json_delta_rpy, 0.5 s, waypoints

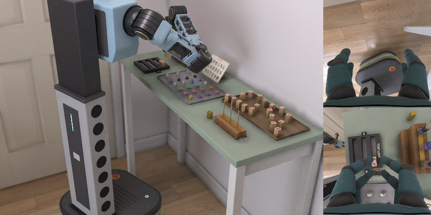R 441 16 940, 13 46 -88, 91 -42 -8, 14, tips 19 -15 131, 19 15 131, -19 15 131, -19 -15 131. L 145 378 464, 0 0 -100, 87 -49 0, 112, tips 19 66 131, 19 -66 131, -19 -66 131, -19 66 131. Base. Camera -978 -1303 1626, 64 61 -47, 69 -73 -1

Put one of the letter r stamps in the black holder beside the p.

{"right": {"position": {"x": 7.1, "y": 66.5, "z": -46.3}, "rotation": {"roll": 0.7, "pitch": -0.3, "yaw": 4.5}, "thumb": {"thumb_x": 0.0, "thumb_y": 0.5, "thumb_z": 0.1}, "index": {"index_x": 0.0, "index_y": 0.3, "index_z": 0.1}, "middle": {"middle_x": 0.0, "middle_y": -5.0, "middle_z": -1.0}, "ring": {"ring_x": 0.0, "ring_y": 3.8, "ring_z": -1.4}}, "left": {"position": {"x": 0.0, "y": 0.2, "z": -0.2}}, "base": {"forward": 0.0, "left": -0.1, "turn_left": 0.0}}
